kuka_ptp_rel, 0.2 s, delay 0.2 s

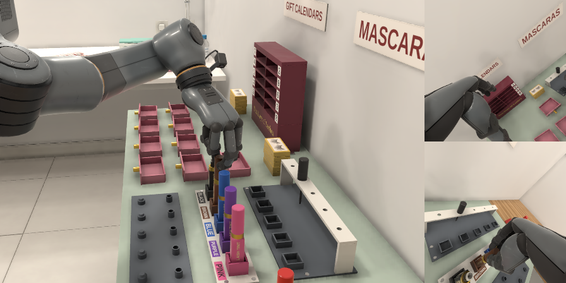R joints 41 52 -59 113 30 -107 121, 545 -222 113, 0 1 -100, 48 -88 -1, 10, tips 17 31 123, 24 56 125, 6 59 124, -14 43 56. L joints 66 61 -41 127 62 -99 70, 543 114 391, 0 0 -100, -100 0 0, 96, tips 17 13 122, 29 -106 123, 6 -107 125, -18 -107 121. Torso joints 716. Base. Camera 442 -925 448, 11 91 -39, 99 -12 0

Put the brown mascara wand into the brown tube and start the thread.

R: GRIP(0.0)
L: PTP_REL {A1 -0.05, A2 0.05, A3 0.04, A4 0.00, A5 0.01, A6 0.04, A7 -0.03}
